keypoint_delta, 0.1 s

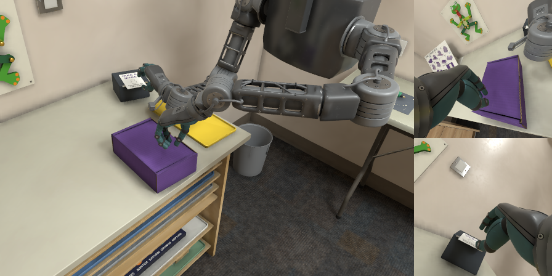R -187 640 1138, -51 58 63, -28 -81 52, 28, tips 15 26 124, 21 69 125, 4 69 125, -13 69 122. L -50 620 773, -6 100 2, 98 6 -20, 8, tips 15 -35 125, 21 -58 125, 4 -58 125, -12 -59 122. Base. Camera 1577, 5 61 79, 100 -8 0

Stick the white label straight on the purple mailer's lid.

R482528520500500500500500499t500500500r500500500 L500500500496500501504500499t500500500i500500500m500500500r500500500 B500500500
